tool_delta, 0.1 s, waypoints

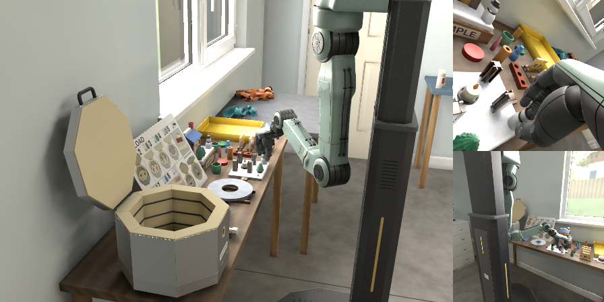R 168 788 1906, 3 98 20, -41 -17 90, 28, tips 19 32 149, 31 79 150, 8 80 150, -13 50 75. Base. Camera 846, 0 38 93, 100 -1 0

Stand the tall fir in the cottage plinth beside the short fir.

R500500499500500500501t500500500i500500500m500500500r500499504 B500500499
